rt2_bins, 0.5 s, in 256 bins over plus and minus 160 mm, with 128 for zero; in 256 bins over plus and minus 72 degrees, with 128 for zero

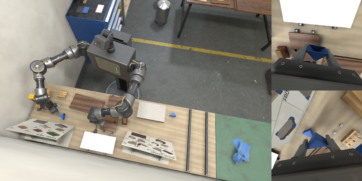R 601 -338 121, 0 0 -100, -52 -85 0, 60. L 562 92 120, 0 -1 -100, 6 -100 1, 60. Base. Camera 711 470 1518, -37 -14 -92, -38 93 1

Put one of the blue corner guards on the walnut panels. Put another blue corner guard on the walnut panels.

0 128 128 128 128 128 128 133 128 128 128 128 128 128 132 59 127 131
